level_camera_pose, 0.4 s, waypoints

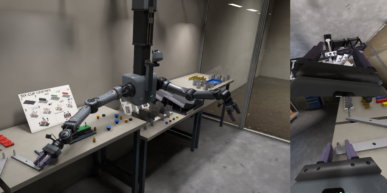R -551 775 1073, -46 41 -79, -86 0 50, 40. L 771 680 1684, 56 83 -5, 60 -36 71, 94. Base. Camera 1658, 2 31 95, 100 -5 0
R362694518454541421414500550040 L693670671556583495560464571094 B500500500

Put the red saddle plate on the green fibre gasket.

R362694518454542421414500550002
